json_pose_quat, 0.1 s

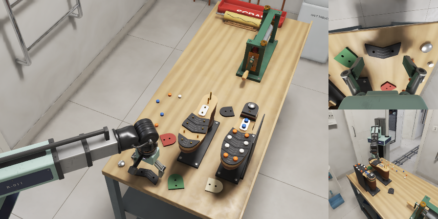R 571 306 30, 0 0 -100, -93 36 0, 96. Base. Camera 740 -410 1210, -10 65 -75, 99 13 -1
{"arm": {"position": [0.571, 0.306, 0.030], "rotation": [0.001, -0.564, 0.826, 0.002], "gripper": 0.096}, "base": [0.000, 0.000, 0.000]}

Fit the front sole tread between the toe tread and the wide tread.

{"arm": {"position": [0.571, 0.306, 0.026], "rotation": [0.001, -0.564, 0.826, 0.001]}}
